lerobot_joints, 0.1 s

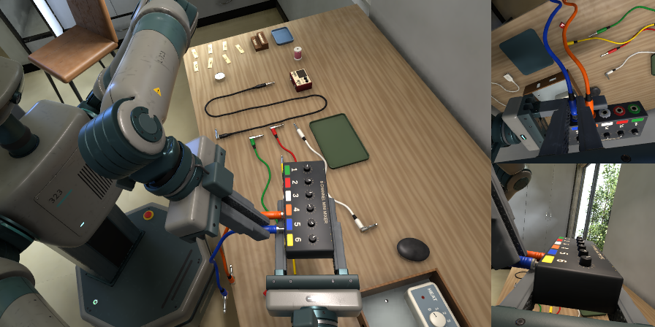R joints 93 18 -75 50 -11 80 -76, 698 37 1078, -35 94 0, 94 35 1, 70. L joints 136 2 -101 71 107 -95 -96, 645 -32 1107, 45 17 -88, -34 94 0, 11. Torso joints 453. Camera 777 -232 1601, -33 50 -80, 91 38 -14
{"right_j1.pos": 93.5, "right_j2.pos": 18.2, "right_j3.pos": -74.9, "right_j4.pos": 49.6, "right_j5.pos": -10.5, "right_j6.pos": 80.0, "right_j7.pos": -76.3, "right_grip.pos": 55, "left_j1.pos": 135.8, "left_j2.pos": 2.0, "left_j3.pos": -101.4, "left_j4.pos": 71.2, "left_j5.pos": 107.1, "left_j6.pos": -95.1, "left_j7.pos": -95.7, "left_grip.pos": 9, "t1.pos": 453.1}

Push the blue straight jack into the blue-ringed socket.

{"right_j1.pos": 93.4, "right_j2.pos": 19.0, "right_j3.pos": -74.8, "right_j4.pos": 51.4, "right_j5.pos": -10.6, "right_j6.pos": 78.7, "right_j7.pos": -76.5, "right_grip.pos": 47, "left_j1.pos": 135.2, "left_j2.pos": 2.1, "left_j3.pos": -102.1, "left_j4.pos": 69.9, "left_j5.pos": 105.9, "left_j6.pos": -94.7, "left_j7.pos": -96.9, "left_grip.pos": 0, "t1.pos": 453.2}
